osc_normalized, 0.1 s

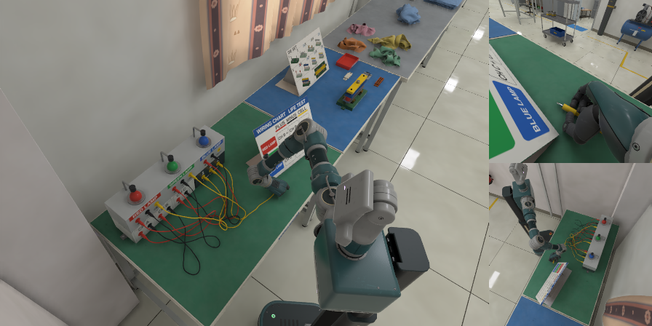R 159 -563 -6, -11 -43 -90, -96 27 -1, 1, tips 18 35 104, 19 58 106, 7 43 72, -10 40 64, -21 40 58. Base. Camera 341 374 1249, 0 -65 -76, -100 -5 5

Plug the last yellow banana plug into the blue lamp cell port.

[0.000, 0.000, 0.000, 0.000, 0.000, 0.000, 1.00, 0.000, 0.010, -0.005, -0.002, -0.007, -0.004, 0.000, 0.001, -0.015, 0.000, 0.000, -0.011, 0.000, 0.000, 0.000, 0.000, 0.000, 0.000]
